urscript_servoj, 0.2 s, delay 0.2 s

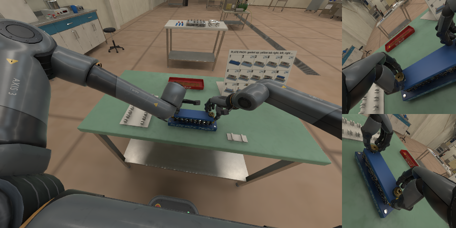R joints 52 75 -54 109 -105 49 -163, 543 -142 98, 3 1 -100, 86 52 3, 45, tips 17 14 124, 26 75 124, 6 76 124, -15 77 121. L joints 103 54 -112 124 49 -64 113, 546 41 98, 2 0 -100, -100 -9 -2, 25, tips 15 -29 122, 25 -68 123, 6 -72 123, -15 -75 121. Torso joints 640. Base. Camera 126 12 542, 65 9 -75, 14 -99 0
servoj([0.9113, 1.3121, -0.9357, 1.8976, -1.8390, 0.8609, -2.8489]) # right
rq_move(136) # right
set_thumb([0.017, 0.014, 0.124]) # right
set_index([0.026, 0.075, 0.124]) # right
set_middle([0.006, 0.076, 0.124]) # right
set_ring([-0.015, 0.077, 0.121]) # right
servoj([1.8053, 0.9351, -1.9519, 2.1659, 0.8635, -1.1099, 1.9721]) # left
rq_move(189) # left
set_thumb([0.015, -0.029, 0.122]) # left
set_index([0.025, -0.068, 0.123]) # left
set_middle([0.006, -0.072, 0.123]) # left
set_ring([-0.015, -0.075, 0.121]) # left
set_torso([0.640])
set_base([0.000, 0.000, 0.0000])

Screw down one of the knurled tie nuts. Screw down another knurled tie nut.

servoj([0.9115, 1.3121, -0.9357, 1.8984, -1.8405, 0.8613, -2.8469]) # right
rq_move(173) # right
set_thumb([0.017, 0.021, 0.123]) # right
set_index([0.025, 0.067, 0.125]) # right
set_middle([0.006, 0.067, 0.124]) # right
set_ring([-0.014, 0.067, 0.121]) # right
servoj([1.8098, 0.9284, -1.9499, 2.1593, 0.8723, -1.1178, 1.9667]) # left
rq_move(162) # left
set_thumb([0.017, -0.020, 0.124]) # left
set_index([0.026, -0.075, 0.125]) # left
set_middle([0.006, -0.066, 0.124]) # left
set_ring([-0.014, -0.066, 0.121]) # left
set_base([0.000, 0.000, 0.0006])
